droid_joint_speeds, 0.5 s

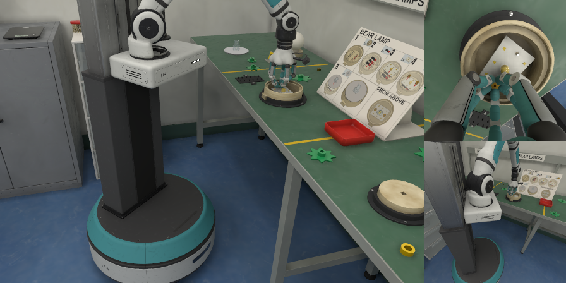R joints -45 31 107 0 41 -167, 422 368 848, 0 0 -100, -85 -53 0, 13, tips 0 -14 146, 13 -4 145, 8 12 146, -9 12 146, -14 -5 146. Torso joints 631. Base. Camera 971 -932 1387, -48 71 -51, 82 57 2

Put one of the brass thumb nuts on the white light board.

[-0.01, 0.01, -0.01, 0.00, 0.00, 0.01, 1.00, 0.000, 0.000, 0.000, 0.000, 0.000, 0.000, 0.000, 0.000, 0.000, 0.000, 0.000, 0.000, 0.000, 0.000, 0.000, 0.000, 0.000, 0.000, 0.000]
